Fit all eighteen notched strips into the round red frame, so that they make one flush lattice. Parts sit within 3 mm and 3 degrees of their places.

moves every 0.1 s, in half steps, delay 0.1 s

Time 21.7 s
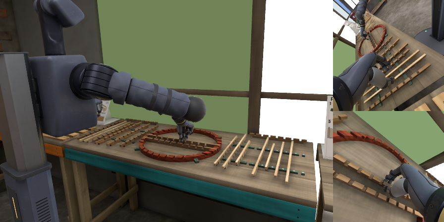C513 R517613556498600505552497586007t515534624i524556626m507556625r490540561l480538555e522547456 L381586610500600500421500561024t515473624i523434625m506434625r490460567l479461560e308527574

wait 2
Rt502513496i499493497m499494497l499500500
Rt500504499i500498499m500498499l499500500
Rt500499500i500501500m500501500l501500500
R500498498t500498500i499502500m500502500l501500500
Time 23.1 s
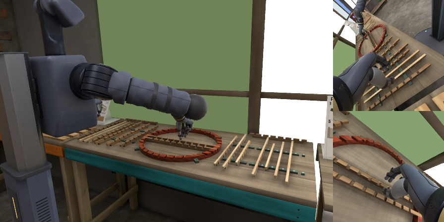C513 R515604557498600505548497588024t515527624i524566626m507566625r490540564l479539558e523542456 L381586610500600500421500561024t515473624i523434625m506434625r490460567l479461560e308528574

R421490541498442498500l500500501
R417498541498442498500
R415500542500440500500
R417500541500440500500e483488557
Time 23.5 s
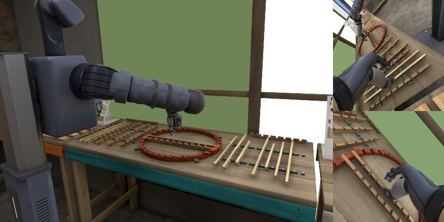C513 R498602565497600502506498600024t515527624i524566626m507566625r490540566l479539559e521540466 L381586610500600500421500561024t515473624i523434625m506434625r490460567l479461560e308528574

R417500541500440498500
R417498541500440498500
R417500541500440498500
R417498541500440498500
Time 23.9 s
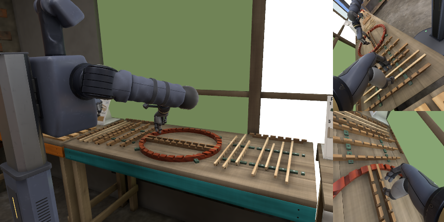C513 R479603574498600500461499592024t515527624i524566626m507566625r490540566l479539559e514540481 L381586610500600500421500561024t515473624i523434625m506434625r490460567l479461560e308527574

R415500540502440498500
R417500539502440498500
R425504538500444498500
R434508533502452500500
